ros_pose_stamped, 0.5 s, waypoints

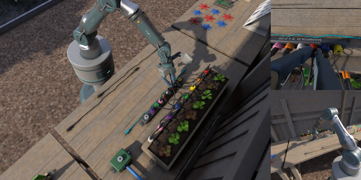R 671 199 65, 47 -1 -88, 15 99 7, 12. Base. Camera 944 -373 987, -38 34 -86, 68 73 -1
pose: {position: {x: 0.6712, y: 0.1991, z: 0.0650}, orientation: {x: 0.084, y: 0.967, z: 0.017, w: 0.242}}
gripper: {position: 0.0125}
base: {forward: 0.0000, left: 0.0000, turn_left: 0.000}

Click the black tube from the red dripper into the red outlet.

pose: {position: {x: 0.6717, y: 0.1977, z: 0.0653}, orientation: {x: 0.087, y: 0.966, z: 0.022, w: 0.244}}
gripper: {position: 0.0279}
